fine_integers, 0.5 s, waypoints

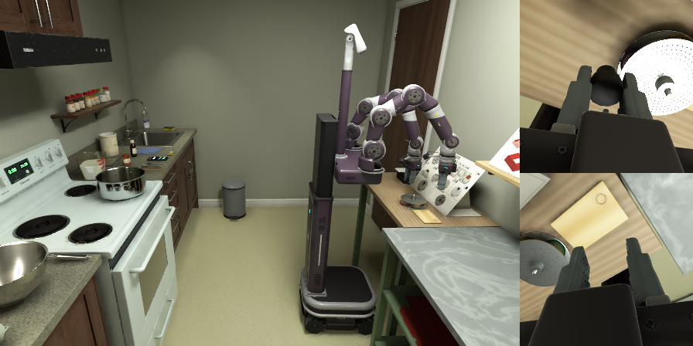R 379 -269 202, 1 0 -100, -41 -91 -1, 40. L 362 27 111, 0 2 -100, 28 -96 -2, 30. Base. Camera -459 -1726 808, -2 94 -35, 100 2 0
37938,-26918,20210,-30652,6638,-80,3969,36166,2668,11115,-30911,-4364,12,3037,0,0,0

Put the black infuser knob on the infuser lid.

37920,-26911,20200,-30640,6637,17,3969,35865,-6541,12592,-31107,-4331,29,2186,-13,2,-1
